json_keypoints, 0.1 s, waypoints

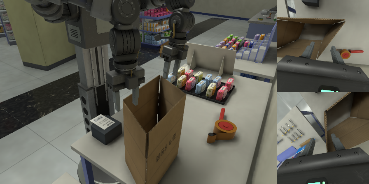R 524 -272 1145, 0 0 -100, 20 98 0, 55. L 500 -9 1163, -7 -9 -99, 1 100 -9, 55. Base. Camera 931 -617 1494, -62 61 -49, 70 72 0
{"right": {"points": [523.8, -271.5, 1265.4, 516.5, -308.9, 1145.5, 531.2, -234.9, 1145.2]}, "left": {"points": [508.4, 2.5, 1281.9, 499.8, 28.9, 1159.3, 499.3, -45.9, 1166.2]}, "base": [0.0, 0.0, 0.000]}

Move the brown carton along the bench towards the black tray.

{"right": {"points": [523.2, -271.5, 1266.4, 515.6, -308.5, 1146.5, 531.2, -234.7, 1146.4]}, "left": {"points": [473.8, 5.9, 1266.1, 481.4, 42.7, 1146.1, 466.6, -30.9, 1146.1]}}
